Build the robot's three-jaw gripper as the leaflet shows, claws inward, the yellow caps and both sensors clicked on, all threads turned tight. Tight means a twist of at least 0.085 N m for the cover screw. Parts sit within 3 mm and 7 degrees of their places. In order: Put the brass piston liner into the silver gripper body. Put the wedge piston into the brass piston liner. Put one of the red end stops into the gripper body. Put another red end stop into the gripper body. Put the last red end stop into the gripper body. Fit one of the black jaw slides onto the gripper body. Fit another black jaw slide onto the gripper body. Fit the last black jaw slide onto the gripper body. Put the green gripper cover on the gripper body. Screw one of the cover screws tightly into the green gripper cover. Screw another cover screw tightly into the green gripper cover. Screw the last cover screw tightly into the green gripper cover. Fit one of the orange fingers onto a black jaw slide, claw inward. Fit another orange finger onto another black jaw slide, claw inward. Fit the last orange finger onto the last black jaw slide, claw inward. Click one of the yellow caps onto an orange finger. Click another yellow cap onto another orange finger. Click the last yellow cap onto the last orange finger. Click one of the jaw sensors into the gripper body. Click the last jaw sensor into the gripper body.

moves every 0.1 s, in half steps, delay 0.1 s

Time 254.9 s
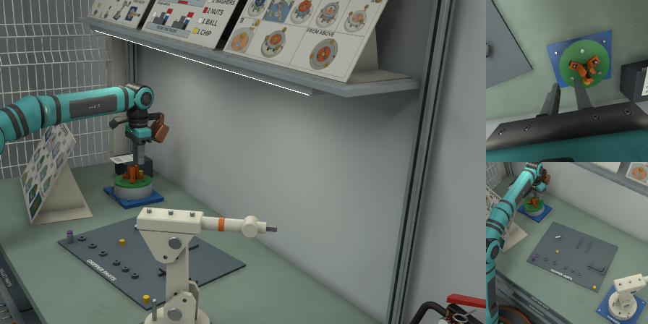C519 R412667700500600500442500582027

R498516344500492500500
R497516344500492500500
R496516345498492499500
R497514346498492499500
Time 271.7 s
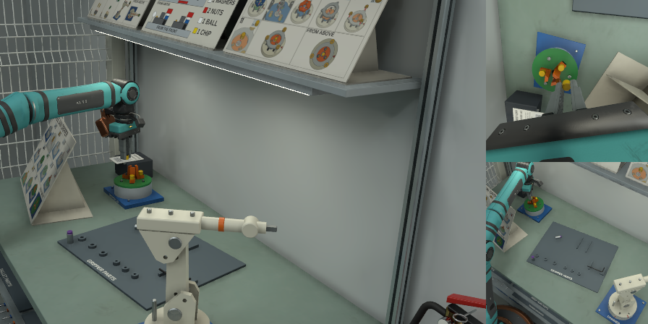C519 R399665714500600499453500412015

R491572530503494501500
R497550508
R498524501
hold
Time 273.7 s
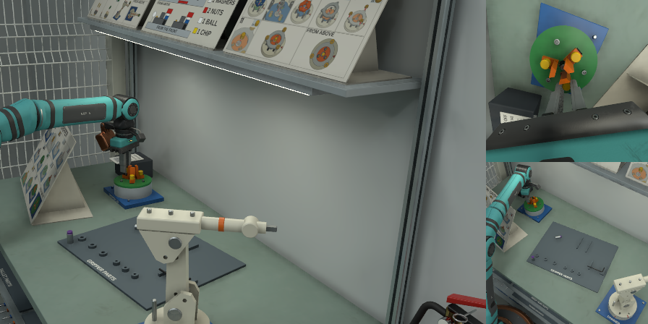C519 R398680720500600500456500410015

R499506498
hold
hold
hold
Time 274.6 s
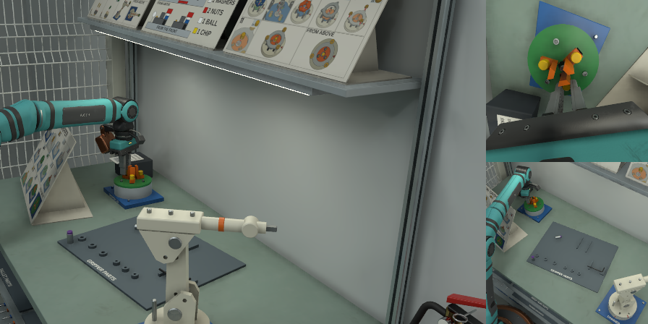C519 R398682720501600500456500410015

R497516499
hold
hold
hold
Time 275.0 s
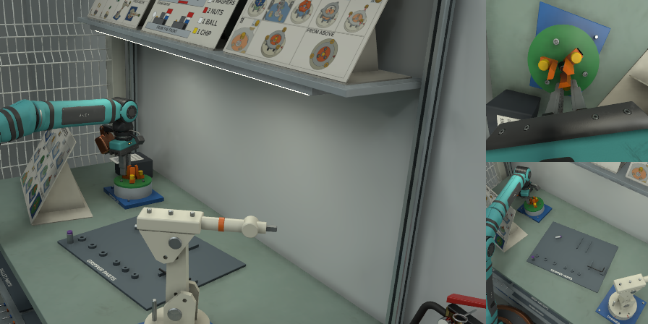C519 R398682720502600500456501410015

R497504499
R497494499
R497492499
hold
hold
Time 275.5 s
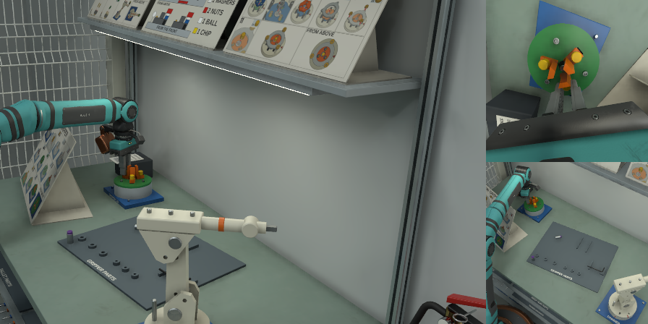C519 R398682720501600499456500410015

hold
R499494498500500500514
hold
hold
hold
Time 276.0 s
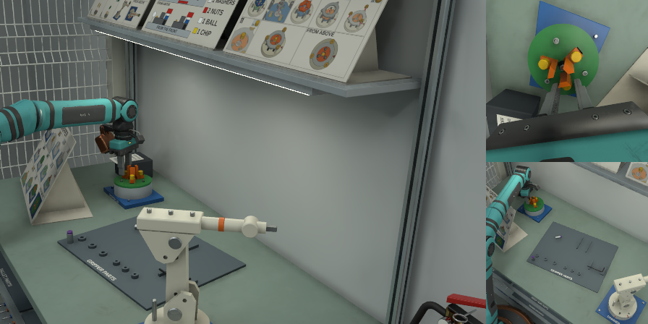C519 R398682720501600499456500410029

R499482498
R499454498
R502426486
R508412463
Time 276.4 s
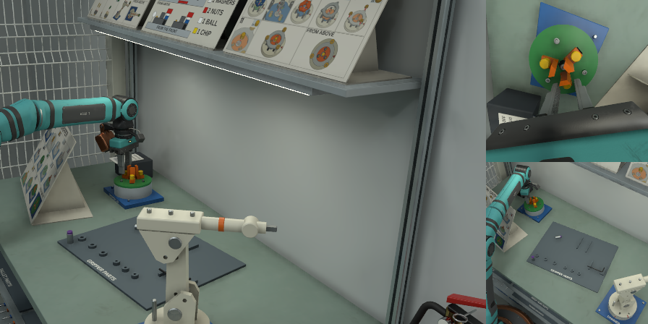C519 R398678720501600499456500410029

R519422429502502499500
R531448394502504499500
R536474369500506500500
R540492355
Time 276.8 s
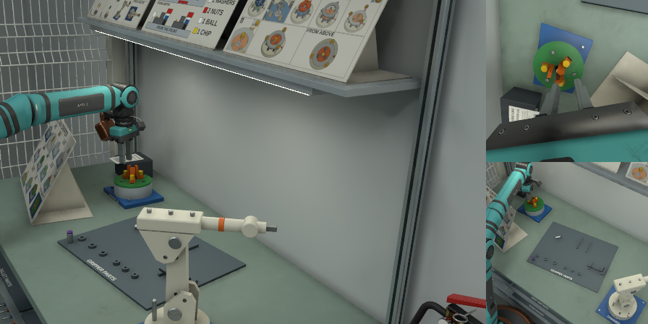C519 R401667708501600500455501411029

R539500352500506500500
R540502351500506500500
R541502350500508500500
R539504349498508501500
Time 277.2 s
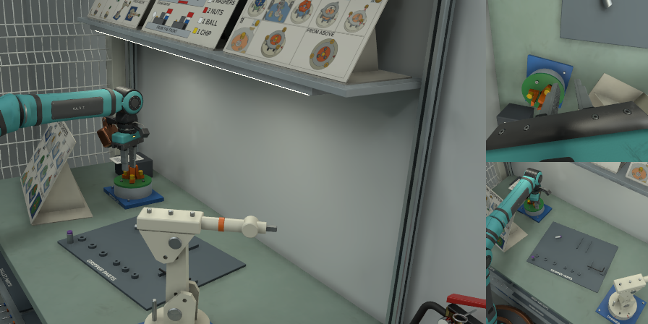C519 R408667684501600501452501412029

R541504350498508501500
R539504349498508501500
R529504351500508500500
R508504353499508498500
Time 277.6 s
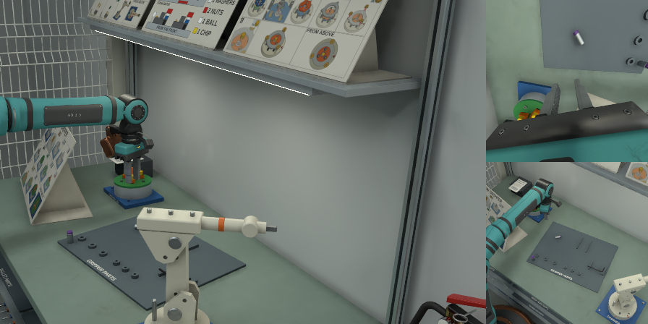C519 R415668659500600500448500414029

R471502365499508498500
R426502386497508499500
R388502408498508501500
R367502425500508500500
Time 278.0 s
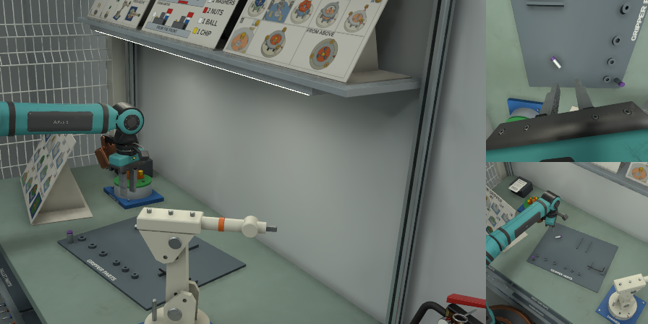C519 R410669638500600500445500417029

R359502431500506500500
R358504435500506500500
R368522441498506501500
R388550450
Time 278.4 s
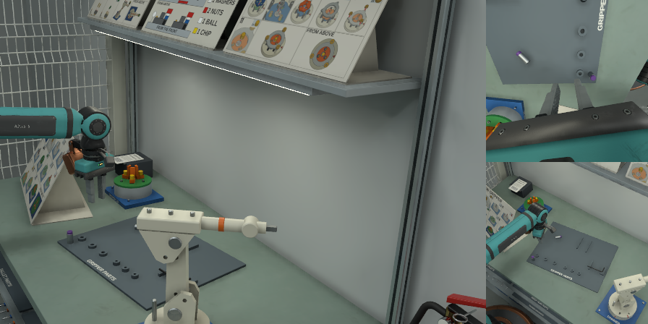C519 R387670626501600501441501419029

R420578465498504501500
R455596479
R480586490
R492554496
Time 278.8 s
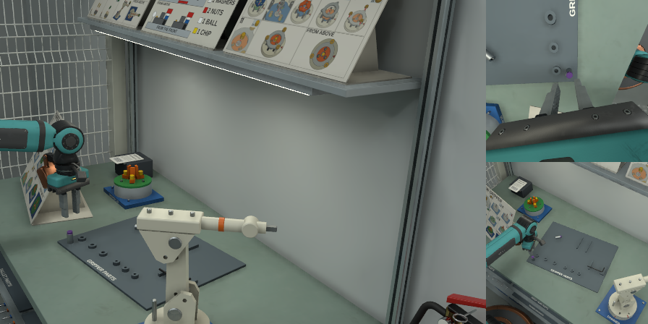C519 R375682621500600500440500420029

hold
hold
R499498498
hold
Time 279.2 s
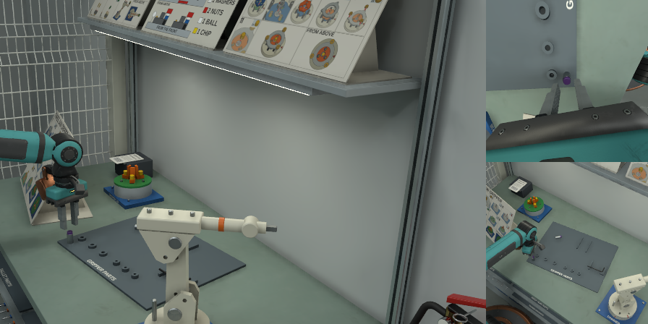C519 R374687621500600500440500420029

R499500498
R499512498
R499526498
R500530497
R499526498
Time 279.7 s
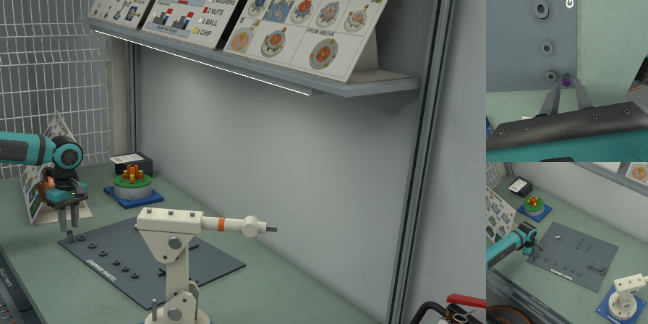C519 R375691621500600500440500420029

R499514498
hold
hold
hold
R499498498500500500471
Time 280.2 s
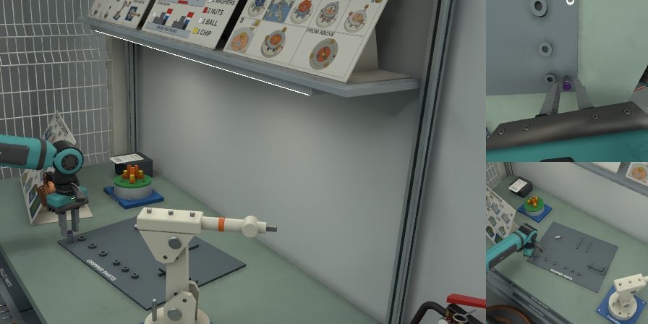C519 R375693620500600500440500420029

hold
hold
hold
R499482498
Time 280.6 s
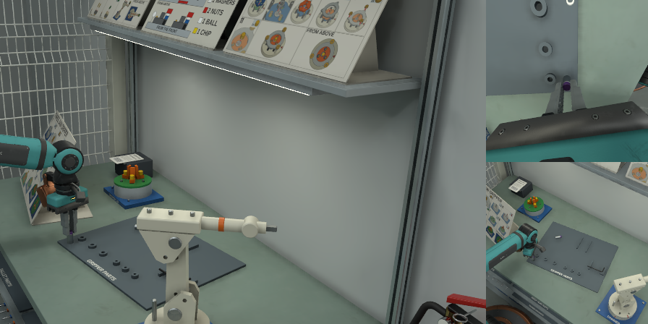C519 R375693620500600500440500420014

R499452498
R500414500
R501378502
R515368514
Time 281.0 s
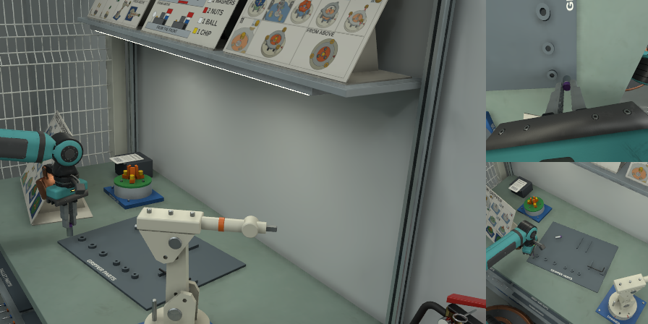C519 R375682621500600500440500420014

R538378534
R569410558
R597446582
R614476597500498500500
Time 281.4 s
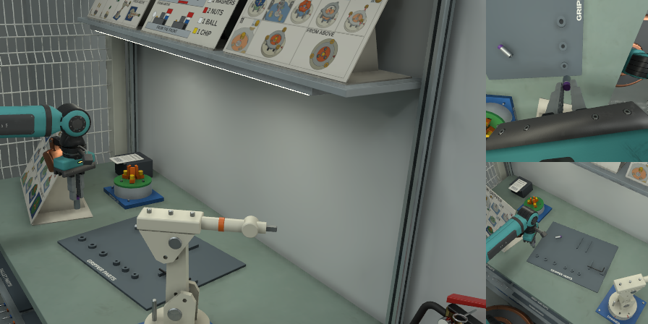C519 R384665628500600500440500420014

R618494606
R604500614
R579500628
R539500643
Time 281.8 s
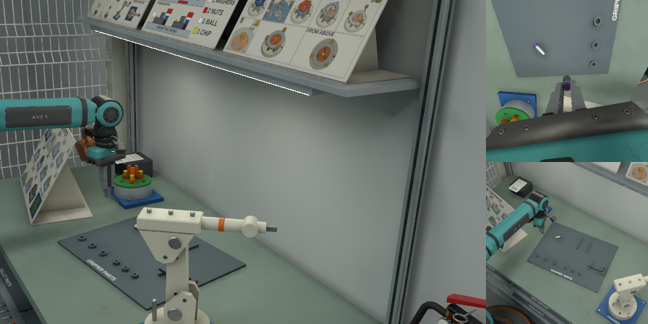C519 R402664647499600499440499420014

R502500653
R472498656
R457498657
R452498656503498500500
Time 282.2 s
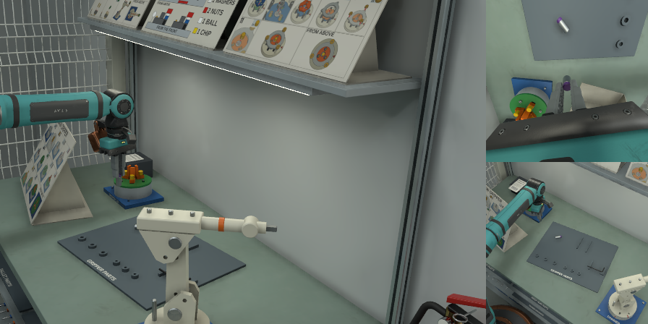C519 R401664672500600499440499420014

R452500656
R451498656
R451498656
R449504654
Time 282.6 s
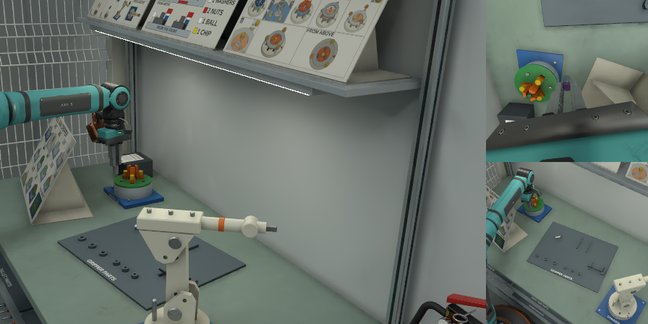C519 R393664698500600500441500419014

R451514650
R459540630
R468578598
R479606560
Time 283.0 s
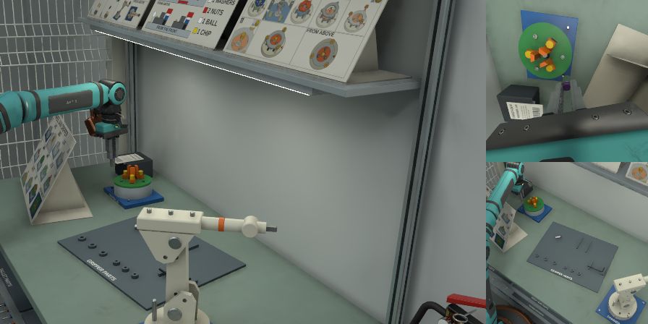C519 R387670720500600499441500419014

R489614528
R494592509
R497556500
R499526498
